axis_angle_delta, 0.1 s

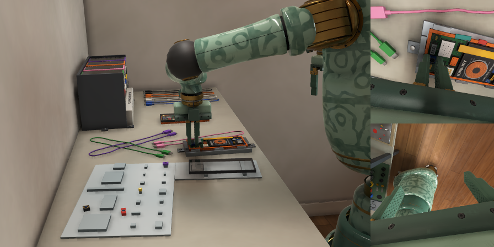R 378 -255 890, -1 0 -100, 0 -100 0, 110. L 507 248 796, 1 0 -100, -57 -82 -1, 11. Base. Camera -503 1121 1285, 73 -61 -31, -65 -76 -3

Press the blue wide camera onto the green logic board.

right position: 0.2 0.0 0.0; rotation: -0.27 0.96 0.06 0.1
left position: -0.1 0.1 -1.1; rotation: -0.08 0.99 -0.12 0.2; gripper: 0.0
base: 0.0 0.0 0.0
